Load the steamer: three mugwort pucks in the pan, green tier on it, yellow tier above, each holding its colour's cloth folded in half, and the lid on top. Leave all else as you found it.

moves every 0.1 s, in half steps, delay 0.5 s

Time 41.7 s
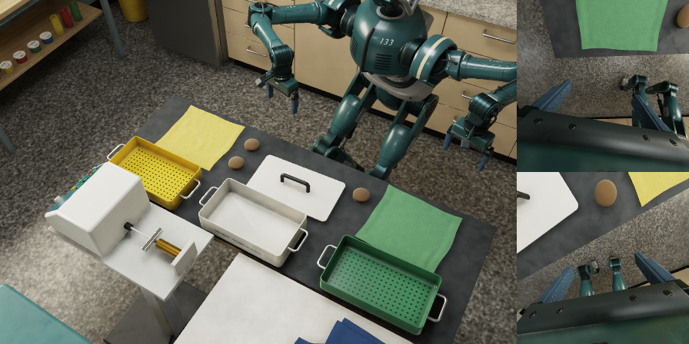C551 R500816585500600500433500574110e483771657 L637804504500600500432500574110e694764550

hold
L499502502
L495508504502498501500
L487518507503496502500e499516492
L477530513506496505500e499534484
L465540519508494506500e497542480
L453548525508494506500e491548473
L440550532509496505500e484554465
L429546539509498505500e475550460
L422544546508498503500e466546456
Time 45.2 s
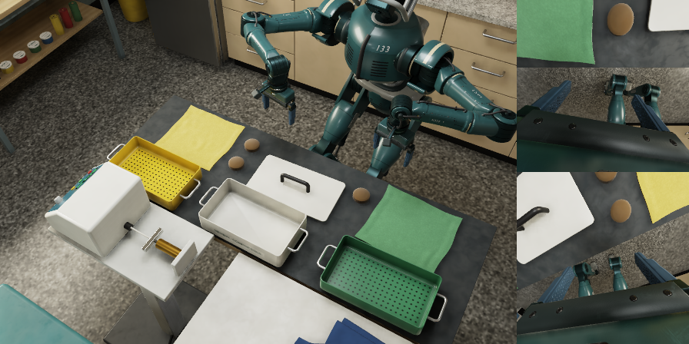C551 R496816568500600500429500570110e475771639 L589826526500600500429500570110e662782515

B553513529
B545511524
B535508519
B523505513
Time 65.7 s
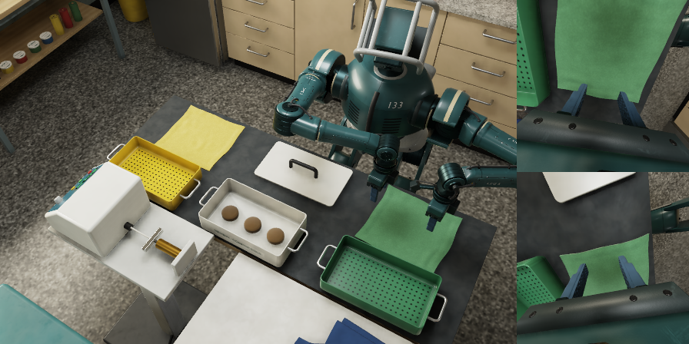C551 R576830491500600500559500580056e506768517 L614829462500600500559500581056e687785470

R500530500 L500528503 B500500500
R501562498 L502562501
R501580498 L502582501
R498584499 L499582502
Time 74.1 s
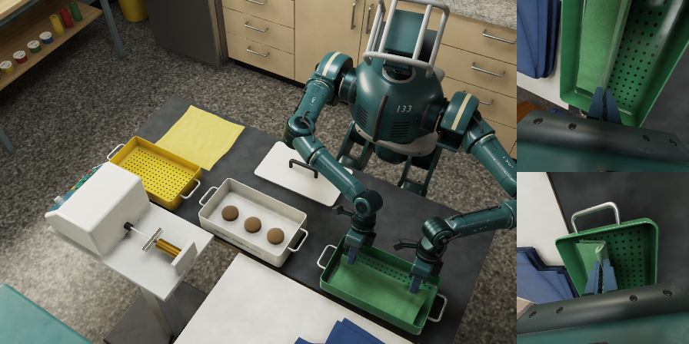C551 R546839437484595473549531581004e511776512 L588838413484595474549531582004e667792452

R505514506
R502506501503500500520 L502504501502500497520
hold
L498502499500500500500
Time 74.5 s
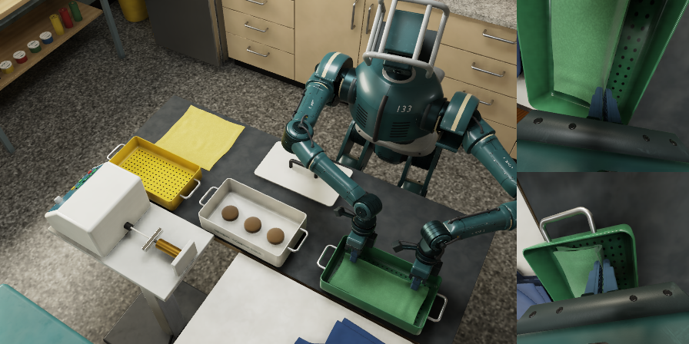C551 R549847444489598481550521584004e510781512 L592847419490598482550520584004e668793452

L500500500
hold
hold
hold
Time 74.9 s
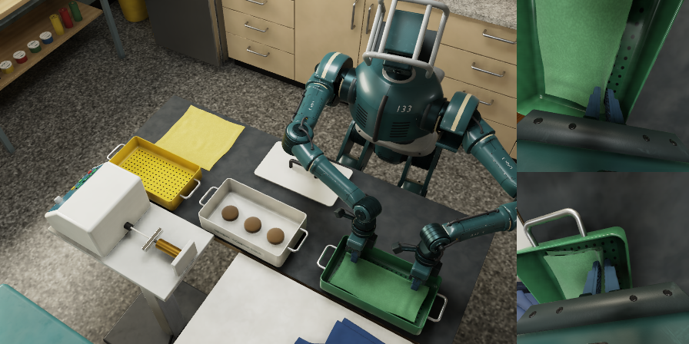C551 R550850445491598485551518584012e510783512 L593849420492599486550516585015e668794452

hold
R502472504 L502474504
R505444509 L505446506
R506426512 L507430508
R503426512502498501500 L508432506500498500500
R495446509502488504500 L508450499500488503500
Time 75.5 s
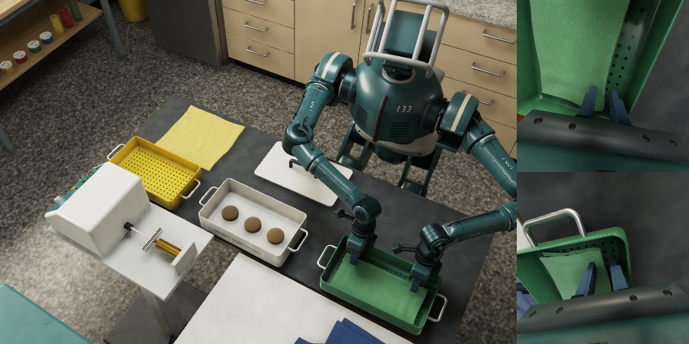C551 R550850445491598485551518584024e510783512 L593849420492599486550517585024e668794452

R488472506502478507500 L509472492501478506500
R483490502502470507500 L510488487504470508500
R482496501503466510497 L508496486503464510497
R482500501501464511500 L509500485503462510500
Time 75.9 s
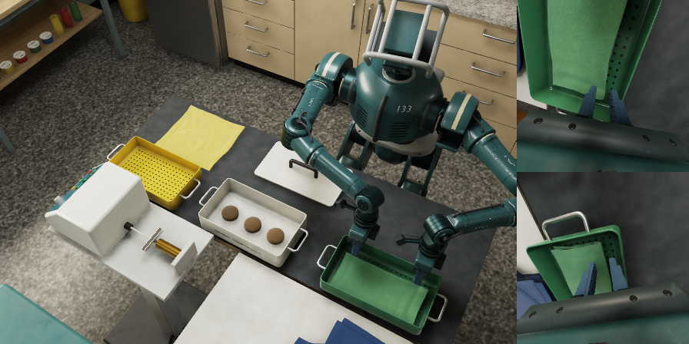C551 R551836447491598485550518585024e509775513 L594836422492599485550517585024e669790453

R480502503503462510500 L511502483503464510500
R478504503503464510500 L511502483501464511500
R476504502503464510500 L510504480501464511500
R476504499501464511500 L511502479503464510500
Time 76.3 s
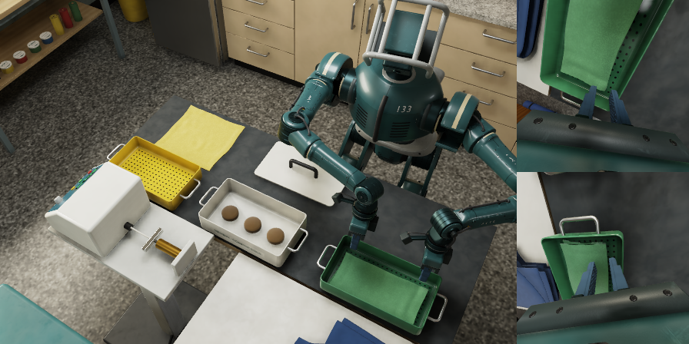C551 R549832448489598484534518592024e507773514 L596832420490598485534517593024e671789453

R474504500501464511500 L513502480503464510500
R476502502503464510500 L513504480500464510500e511494506
R476502502503464510500 L513504480500464510500
R479504501503464510500 L510502480503464510500
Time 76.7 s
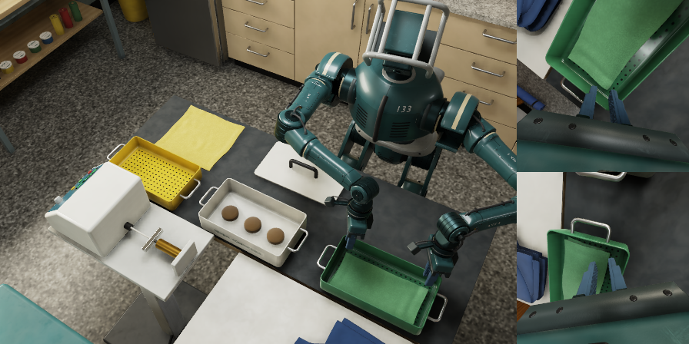C551 R543833449486597482503518598021e504773516 L598833416486598483502518598021e674790455

R480504500503464510500 L511502483503464510500
R482502501501464511500 L509502485501464511500
R482502501501464511500 L509502485501464511500
R482502501503464510500 L509502485503464510500
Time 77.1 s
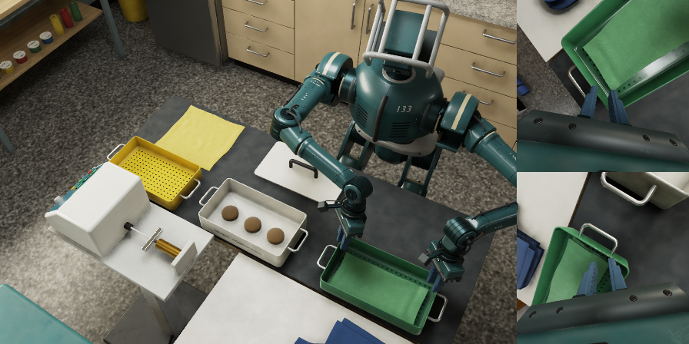C551 R538834449484597480475516595021e500772518 L601833411484597480475516595021e676789456

R482504501503464510500 L509502482503464510500
R480502500503464510500 L509502482503464510500
R480502500503464510500 L511502483500464510500
R482504501503466510500 L511502483500466510500
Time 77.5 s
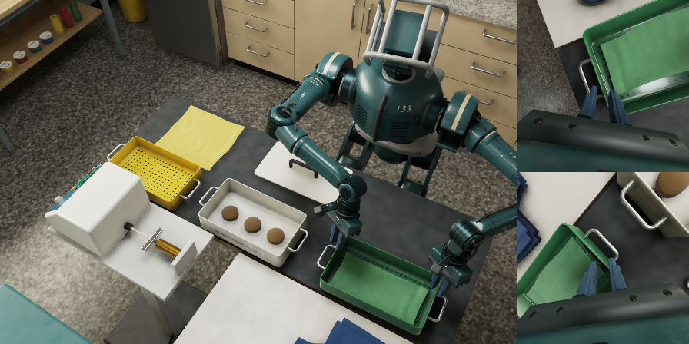C551 R535834449482596477452512587021e498772519 L603834408483596477452512587021e677790457

R482504501503468510500 L511502486501468508500
R487502500501474508500 L510500487502474507500
R490500500501482506500 L506500489501482506500
R494500501500490503500 L502500494500490503500
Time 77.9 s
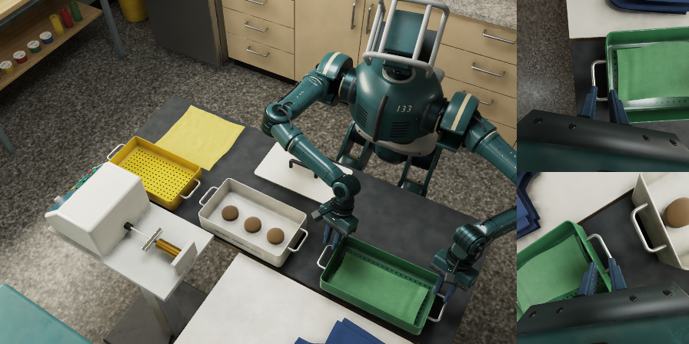C551 R530835449482595474430507571021e495772522 L605834404483595475429506571021e678790457

hold
hold
hold
R499516494 L500516497
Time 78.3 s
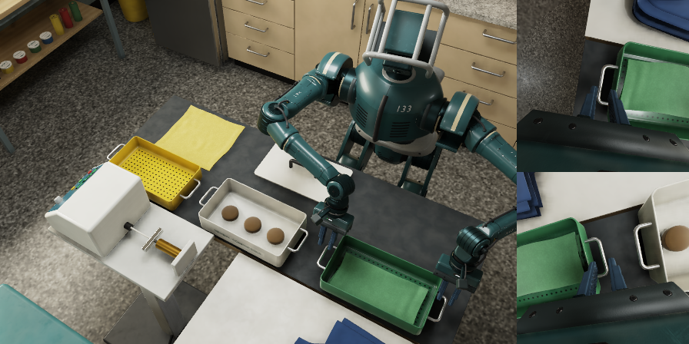C551 R527835449482594471416501554021e492772524 L607834401483594472416501554021e678791458

R496530489 L498532493
R494538488 L496540489
R494536488 L494536488
R493536490 L495534491
R493532490 L495532491e491504495
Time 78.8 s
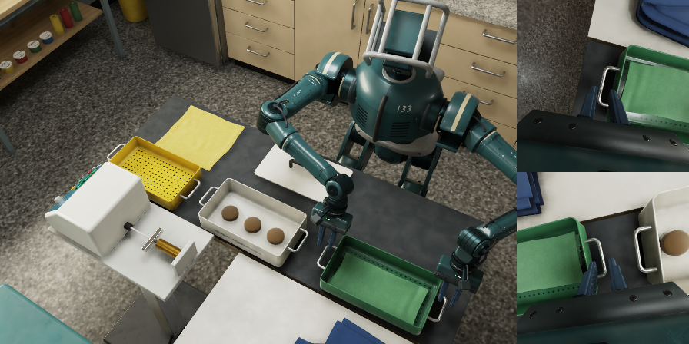C551 R527835449482594471414500551021e491772524 L608834401483594471414501551021e678791458

R496522495 L498520493e497496498
R500508497e504498498 Le500498500
hold
hold
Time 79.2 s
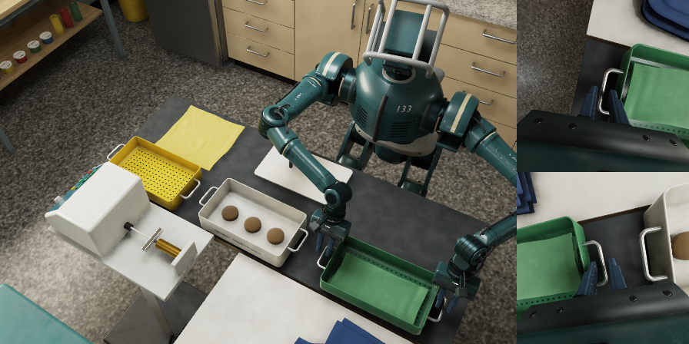C551 R526843447482594471414500551021e492776523 L607842399483594471414501551021e677793457

hold
R499500502501500498479 L500500500500500500479
hold
hold
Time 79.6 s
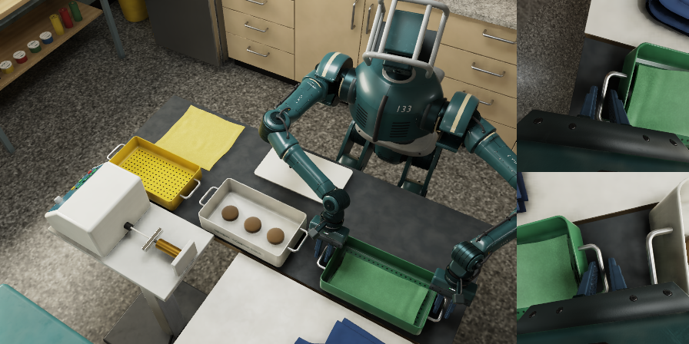C551 R525847445482594471414500551021e493778522 L606846397483594471414501551021e676794457

L500500500
R497500500
hold
hold
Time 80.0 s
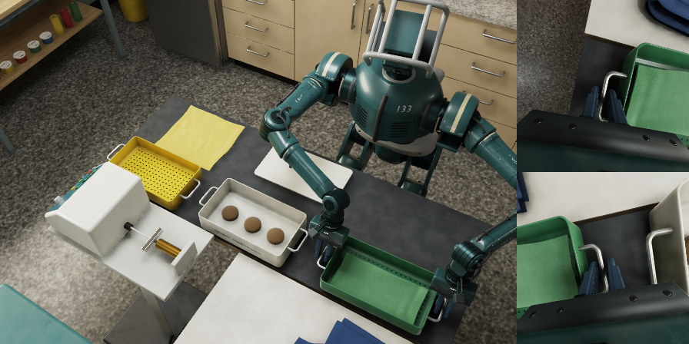C551 R525847446483594471414500551014e493778522 L606846398483594471414501551012e676794457

hold
R497472500 L501472498
R497440500 L500440500
R493410502499502502500 L496410502
R484400511 L488400509
R460408525 L466408522
R437430540 L439430536
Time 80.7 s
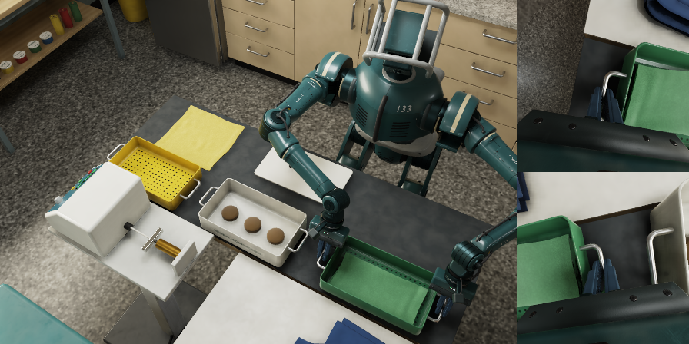C551 R525847445483594471414500551008e493778522 L606846398483594471414501552007e676794457

R415460551 L419458549e453484476
R406482559 L410482554e446488476
R402494561502504501500 L408494558499500502500
R402498561 L408498558
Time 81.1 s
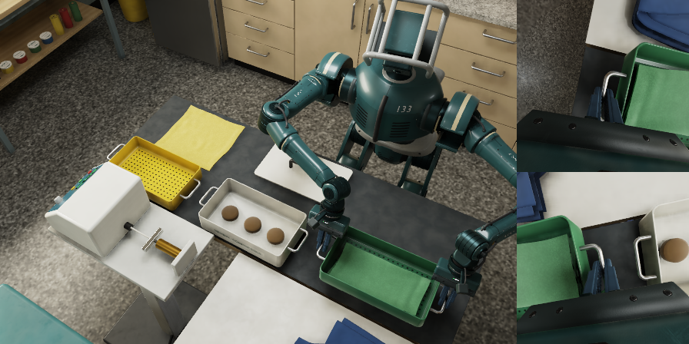C551 R524831446483594471414500551008e492770524 L605830399483594471415500552007e675790456

R402498561 L405498558
R401500563502504501500 L405498558
R402500561e466504580 L408498558
R405498561 L408498558499500502500
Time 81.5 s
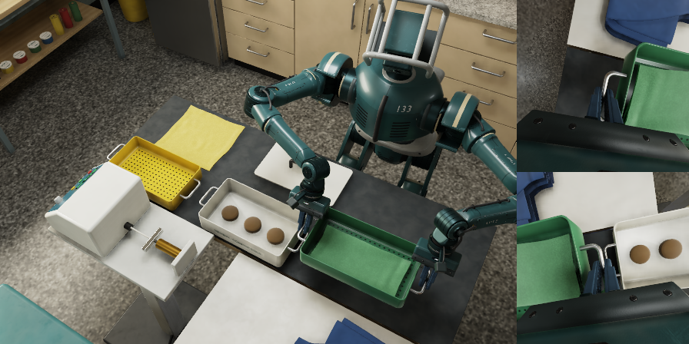C551 R508822456483594471414501551008e480765538 L589820408483594471415501552007e665787451

R404498562 L406498559e412490496
R402500561500506500500 L405498558499502502500e408490502
R402500561 L405498558e405492508
R404498560e494504538 L408498558e407492516
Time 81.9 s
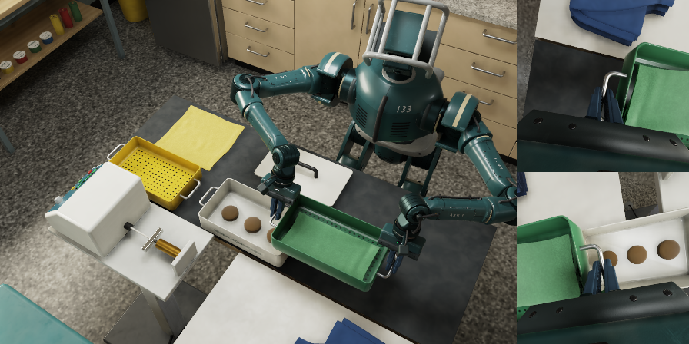C551 R488821469483594471414500551008e470768555 L568820420483594471415501552007e649787446

R402498561e495514559 L406498559e404490520
R405500561 L408500558e408494528
R406504559e498518549 L409504556e410494534
R410508554 L416510554
